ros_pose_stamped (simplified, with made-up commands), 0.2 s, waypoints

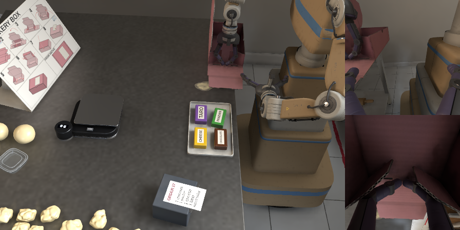R 368 41 16, 2 15 -99, -100 3 -1, 1, tips 0 -9 143, 0 8 144. L 210 119 22, -1 -99 -14, -100 1 0, 126, tips 0 90 135, 0 -90 136. Base. Camera 538 1418 1114, 3 -69 -72, -100 -5 2
right_pose: {position: {x: 0.3681, y: 0.0405, z: 0.0165}, orientation: {x: -0.695, y: 0.715, z: 0.050, w: 0.059}}
right_gripper: {position: 0.0005}
right_thumb: {thumb_x: 0.0000, thumb_y: -0.0093, thumb_z: 0.1433}
right_index: {index_x: 0.0000, index_y: 0.0078, index_z: 0.1440}
left_pose: {position: {x: 0.2098, y: 0.1192, z: 0.0218}, orientation: {x: 0.533, y: -0.537, z: 0.460, w: 0.464}}
left_gripper: {position: 0.1261}
left_thumb: {thumb_x: 0.0000, thumb_y: 0.0903, thumb_z: 0.1353}
left_index: {index_x: 0.0000, index_y: -0.0897, index_z: 0.1365}
base: {forward: 0.0000, left: 0.0000, turn_left: 0.000}

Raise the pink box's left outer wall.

right_pose: {position: {x: 0.3656, y: 0.0390, z: 0.0097}, orientation: {x: -0.694, y: 0.716, z: 0.054, w: 0.056}}
right_gripper: {position: 0.0103}
right_thumb: {thumb_x: 0.0000, thumb_y: -0.0140, thumb_z: 0.1460}
right_index: {index_x: 0.0000, index_y: 0.0122, index_z: 0.1465}
left_pose: {position: {x: 0.1860, y: 0.1106, z: -0.0110}, orientation: {x: 0.526, y: -0.527, z: 0.472, w: 0.471}}
left_thumb: {thumb_x: 0.0000, thumb_y: 0.0873, thumb_z: 0.1383}
left_index: {index_x: 0.0000, index_y: -0.0847, index_z: 0.1405}
base: {forward: 0.0000, left: 0.0001, turn_left: 0.000}
